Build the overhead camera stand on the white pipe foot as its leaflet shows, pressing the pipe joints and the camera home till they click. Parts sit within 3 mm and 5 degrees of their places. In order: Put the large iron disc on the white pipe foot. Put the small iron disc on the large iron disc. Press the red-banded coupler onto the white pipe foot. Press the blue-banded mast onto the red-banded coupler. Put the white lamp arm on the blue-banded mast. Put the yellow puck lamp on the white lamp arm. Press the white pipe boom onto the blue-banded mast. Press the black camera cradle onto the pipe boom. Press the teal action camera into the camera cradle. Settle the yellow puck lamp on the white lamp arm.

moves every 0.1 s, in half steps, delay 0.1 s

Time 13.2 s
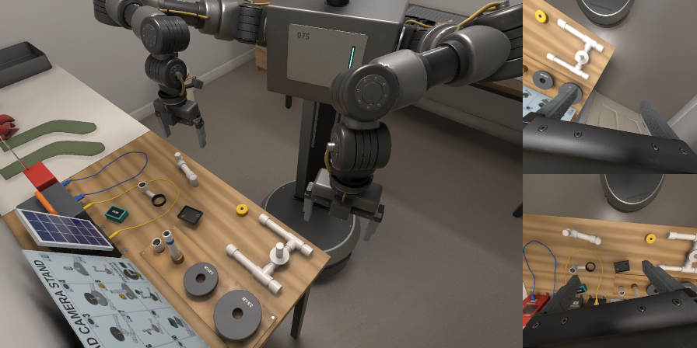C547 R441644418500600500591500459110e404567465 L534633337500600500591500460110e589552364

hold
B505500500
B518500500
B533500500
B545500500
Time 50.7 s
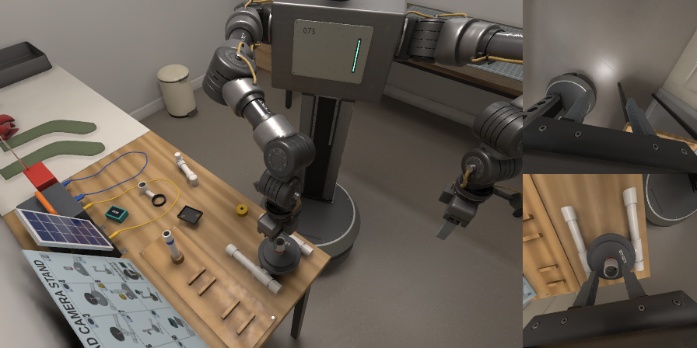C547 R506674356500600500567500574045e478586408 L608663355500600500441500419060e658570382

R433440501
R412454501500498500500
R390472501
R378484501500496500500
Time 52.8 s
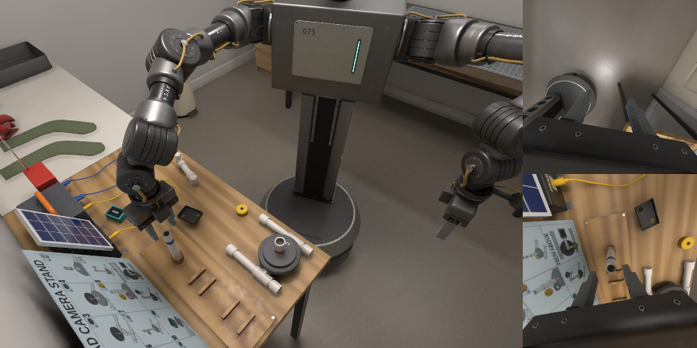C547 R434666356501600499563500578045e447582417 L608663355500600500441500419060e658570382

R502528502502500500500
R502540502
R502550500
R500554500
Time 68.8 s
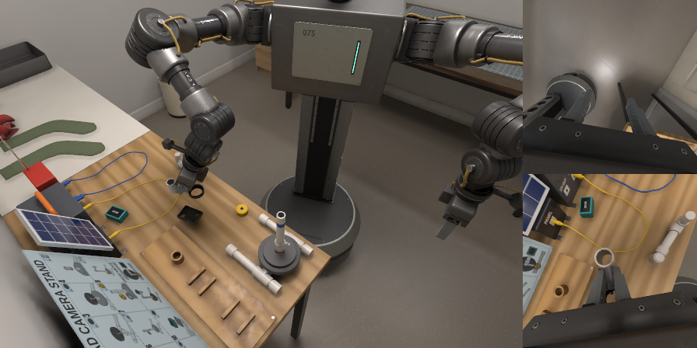C547 R439674397453588504508500600014e440572424 L608663355500600500441500419060e658570382

R595456451500466498500e566464474
R593456453500466500500e568464476
R593458453500466500500e581452481
R593458453500464500500e584450486
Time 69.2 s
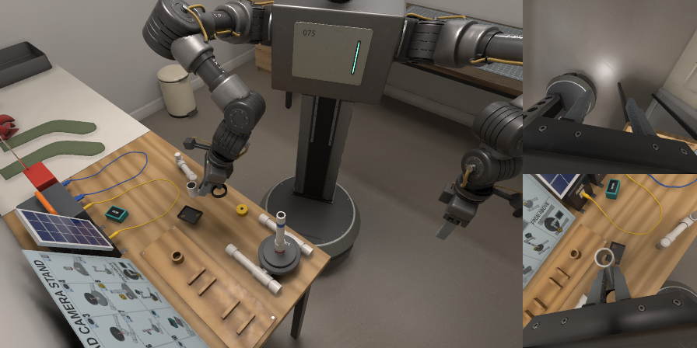C547 R458665387453588492484500599014e455564419 L608663355500600500441500419060e658570382

R593456453500466500500e577458491
R593456453500466500500
R593456453500466500500
R592456455500466500500
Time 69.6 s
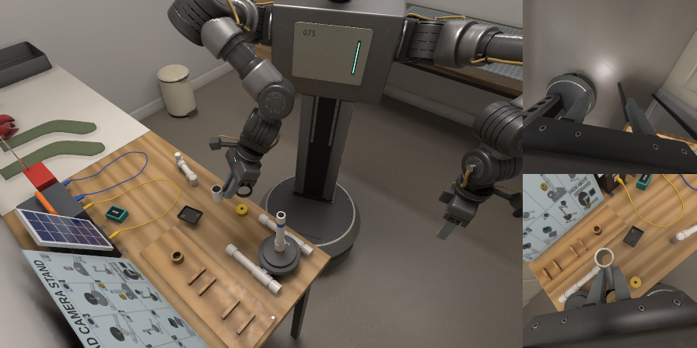C547 R477656378456588481460500592014e470556418 L608663355500600500441500419060e658570382

R595456453500466498500
R597458454500466498500
R595458453500466500500e564478504
R586464456498468500500e562480506
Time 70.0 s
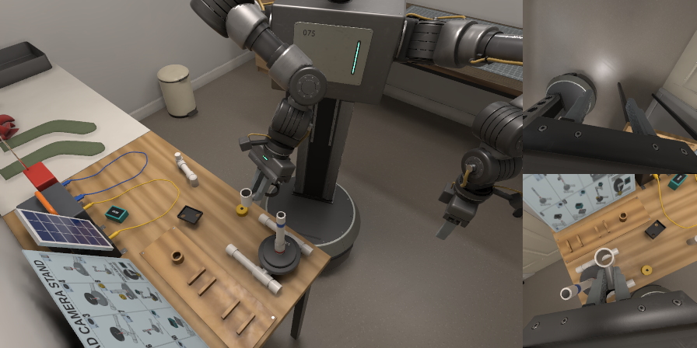C547 R496647368462588472440499580014e482552418 L608663355500600500441500419060e658570382

R579474462498470500500e547496501
R561484471498476500500e529506496
R543494478500484500500
R525500485500490500500
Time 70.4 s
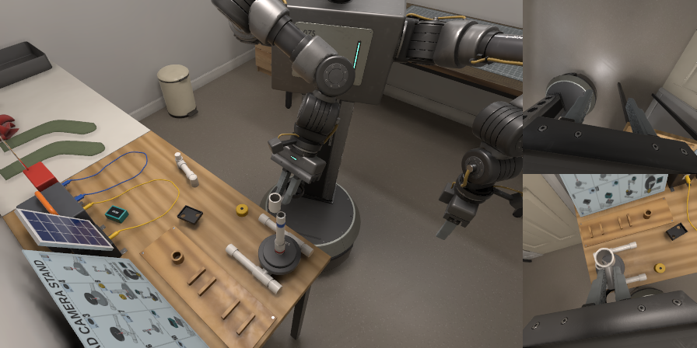C547 R510643361467588466427500568014e490552418 L608663355500600500441500419060e658570382

R514504492
hold
R500502500
hold
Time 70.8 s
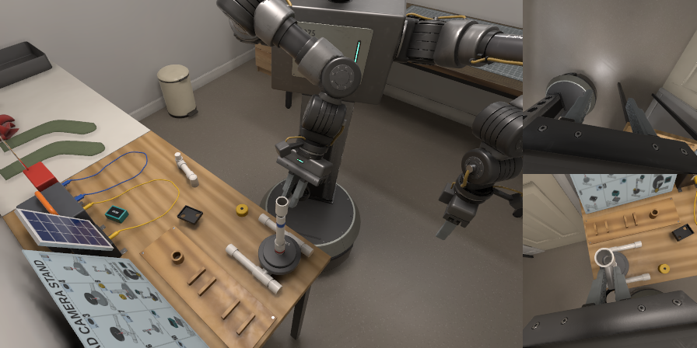C547 R512644360468588465425499567014e492553417 L608663355500600500441500419060e658570382

R500500502
hold
hold
hold
R498502500
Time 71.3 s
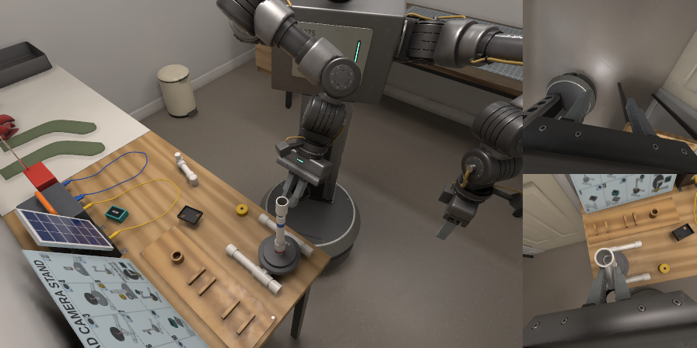C547 R512644361468588465425500567014e492553417 L608663355500600500441500419060e658570382

R498506500500500498500
R498510498498500498500
R500512498
R500512500
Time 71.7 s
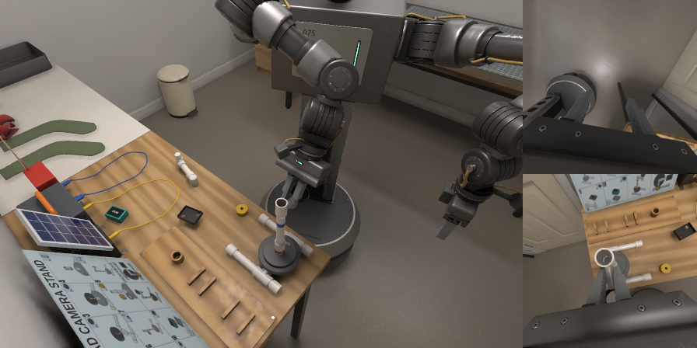C547 R511646360469588464425501567014e491554417 L608663355500600500441500419060e658570382

R500512502
R500512502
R500512500
R500510500
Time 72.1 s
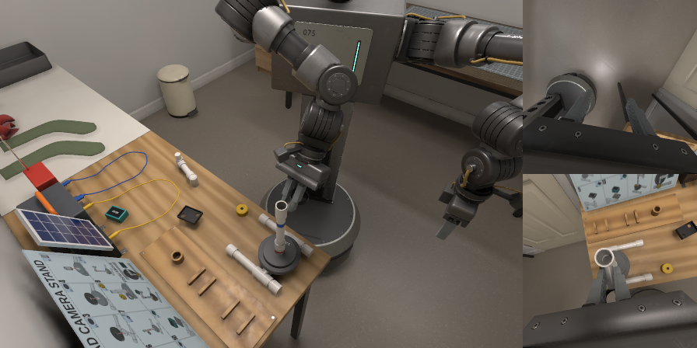C547 R511648360469588464425501567014e491556416 L608663355500600500441500419060e658570382

R500506500
R500504500
hold
hold
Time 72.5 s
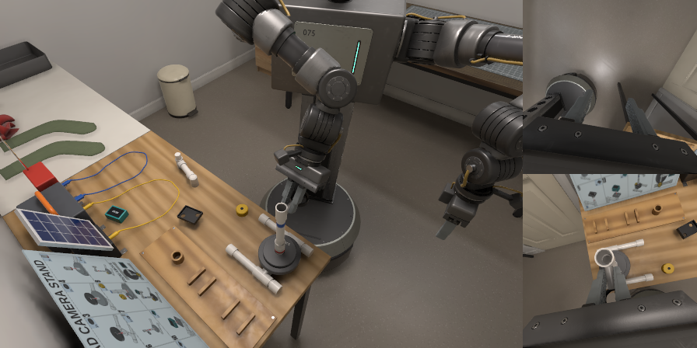C547 R512650360469588464425501567014e491557415 L608663355500600500441500419060e658570382

hold
R500512502
R500526502
R500544500
R500554498
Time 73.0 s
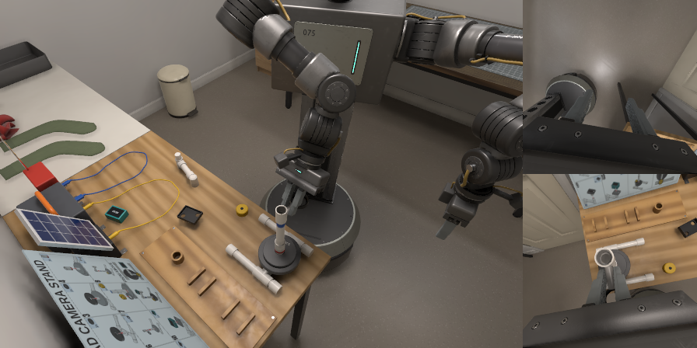C547 R511656360469588465425501567014e491560414 L608663355500600500441500419060e658570382

R500562500e496554481
R502564502e494558480
R500562502e497554483
R500560500e495556485
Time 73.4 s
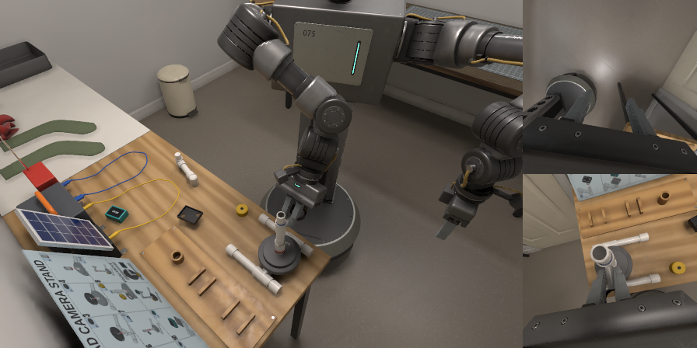C547 R511667360469588465425501567014e491571410 L608663355500600500441500419060e658570382

R502556500e491560486
R500546500
R500530502
R500514502
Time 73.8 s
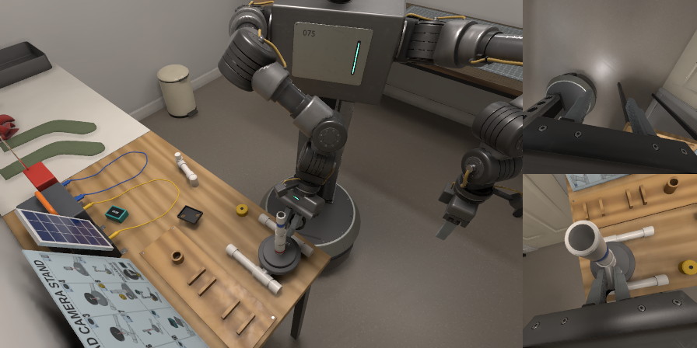C547 R512677360469588464425501567014e490580408 L608663355500600500441500419060e658570382

R500504502
R500502500
hold
hold
R500502500500500498516
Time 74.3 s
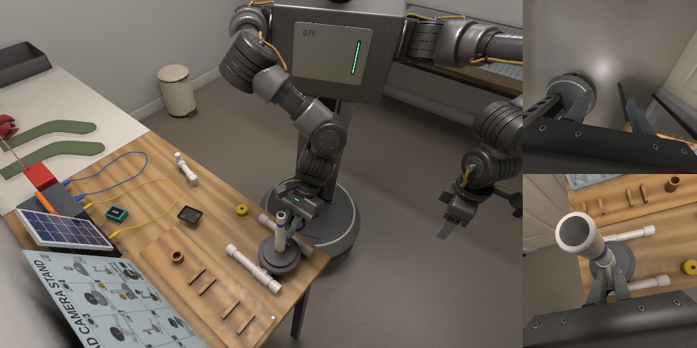C547 R512677360469588464425501567014e490581408 L608663355500600500441500419060e658570382

hold
hold
hold
hold
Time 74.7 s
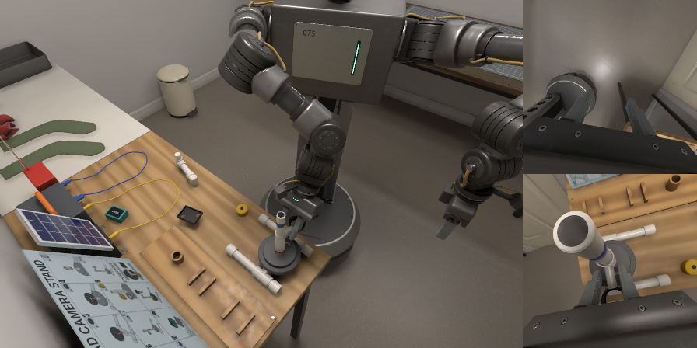C547 R512678360469588464425501567030e490581408 L608663355500600500441500419060e658570382

hold
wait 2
R500490500
R500478502
R504462509502504498500
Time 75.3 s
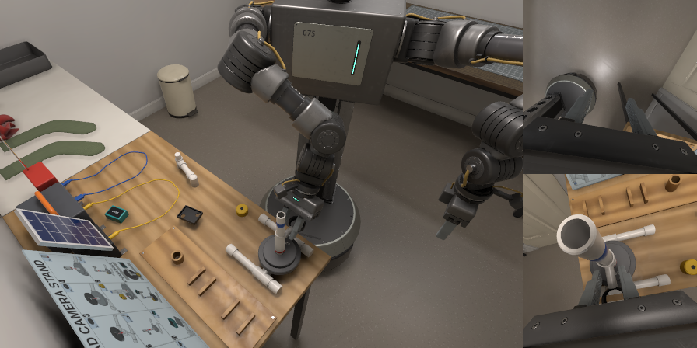C547 R512676360470588464425501567030e490579408 L608663355500600500441500419060e658570382

R507450516505508497534
R504448529507514495500
R494458542510520492500e486456511
R481484557513528486500e468466510
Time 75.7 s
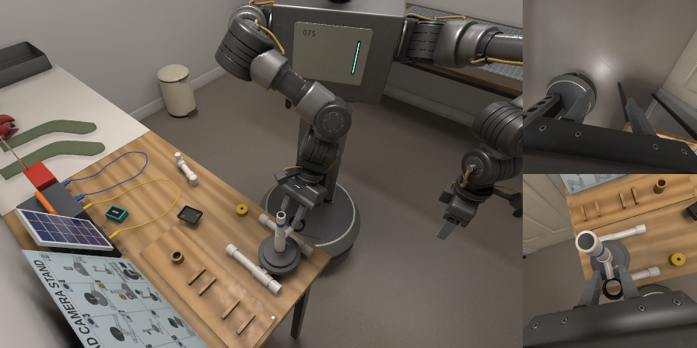C547 R512665367470591472433501575053e488572410 L608663355500600500441500419060e658570382

R465512566514534482500e442486507
R441542572516538479500
R425562571515540476500
R415572573515540474500
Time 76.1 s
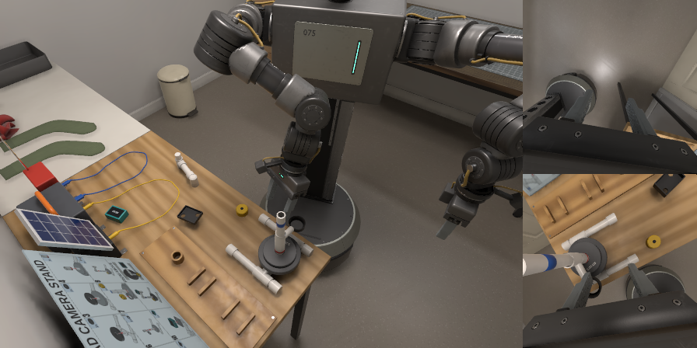C547 R502672380478597487453501588064e471574411 L608663355500600500441500419060e658570382

R413574571513540474500
R420574566509538475500
R429572560507534477500
R442562548505528483500
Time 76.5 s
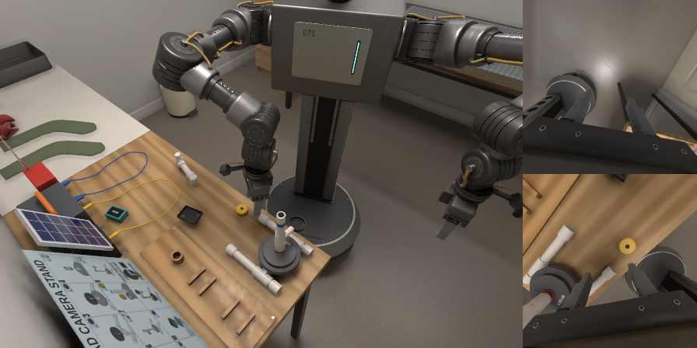C547 R486688393493600498478501598064e444587418 L608663355500600500441500419060e658570382

R455550534505520487500
R473536521502512492500
R486524511501506496500
R495510505500504498500
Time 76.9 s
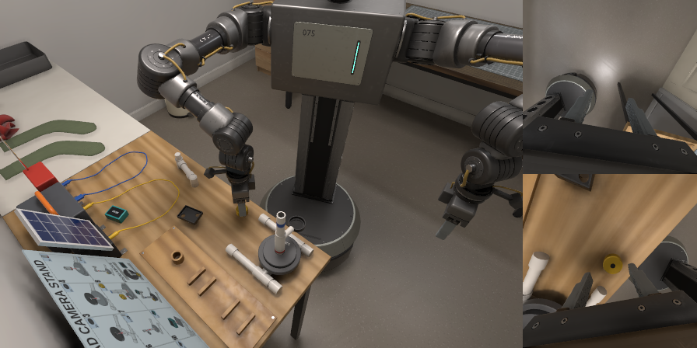C547 R479696398500600500488500599064e435594424 L608663355500600500441500419060e658570382

hold
hold
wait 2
R502506502
R501512504
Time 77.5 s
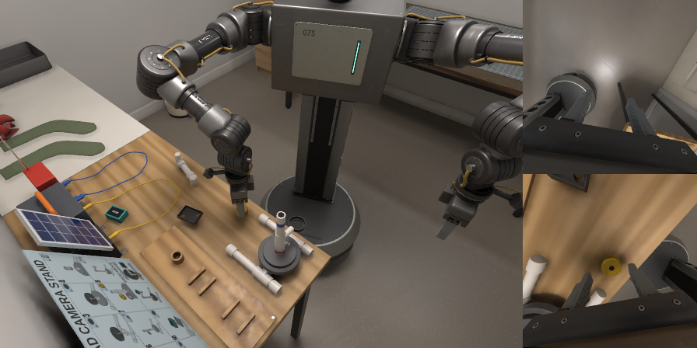C547 R479696398500600500489500599064e434594424 L608663355500600500441500419060e658570382

R501524504
R501530504
R502528502
R500520502
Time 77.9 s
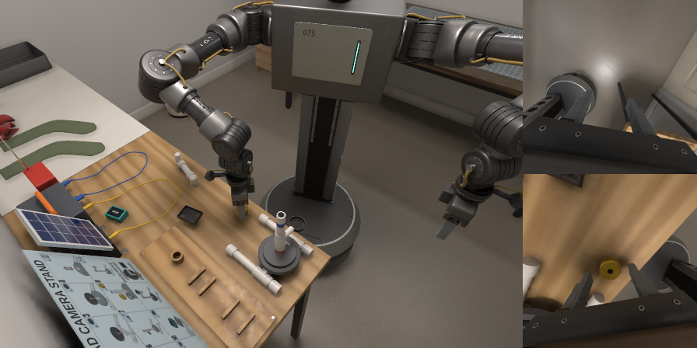C547 R479701399500600500489500599064e435599424 L608663355500600500441500419060e658570382

R500510500
hold
hold
R500500500500500500460
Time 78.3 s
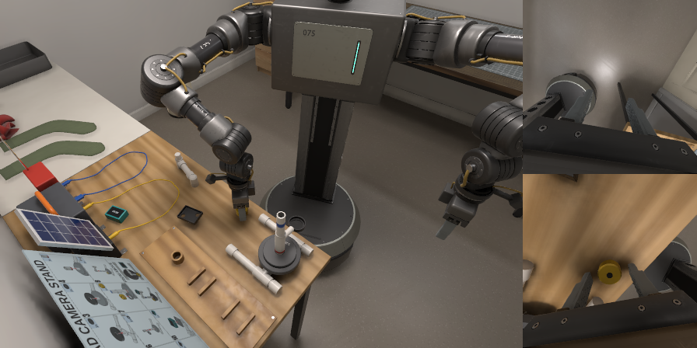C547 R479703399500600500489500599064e435600424 L608663355500600500441500419060e658570382

R500500500500500500460
R500500500500500500460
R500500502500500500460
R500500502500500500460
R500498500500500500490
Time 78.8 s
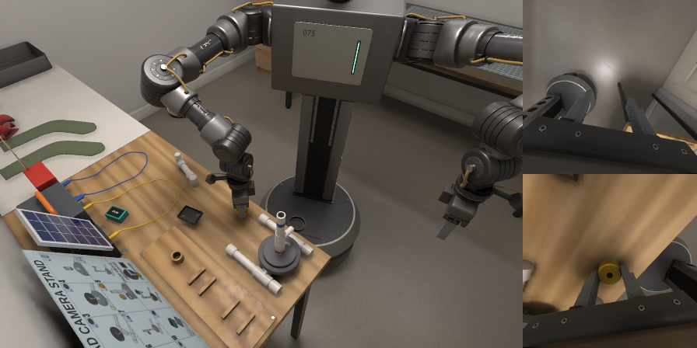C547 R479703399500600500489500599038e435600424 L608663355500600500441500419060e658570382

R500498500500500500490
R500500500500500500490
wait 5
R500492500
R500482500
R505466495
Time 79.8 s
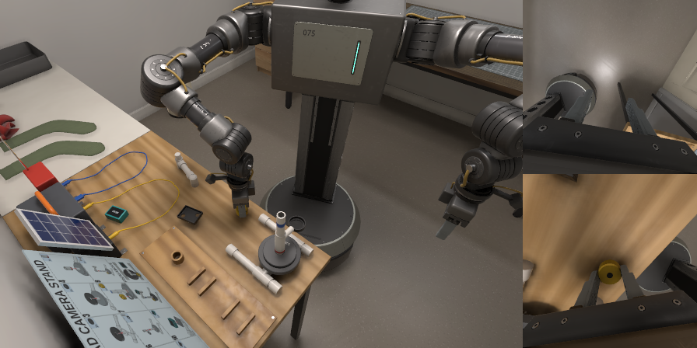C547 R479702399500600500489500599038e434599424 L608663355500600500441500419060e658570382

R512452490
R526438483
R535430476
R549424467500502500500
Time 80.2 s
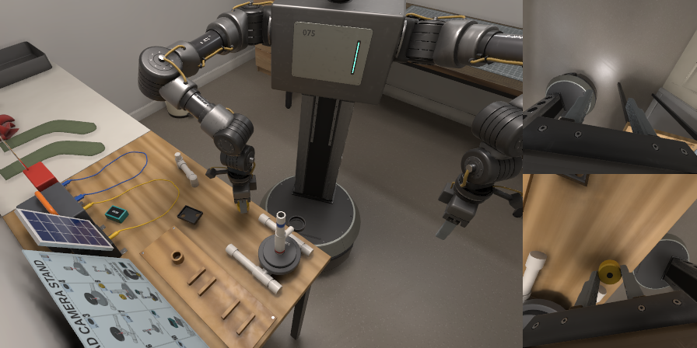C547 R483692397501600500489500599038e437591422 L608663355500600500441500419060e658570382

R559426458e554446474
R564428453e565446472
R569430450500502500500
R569432450
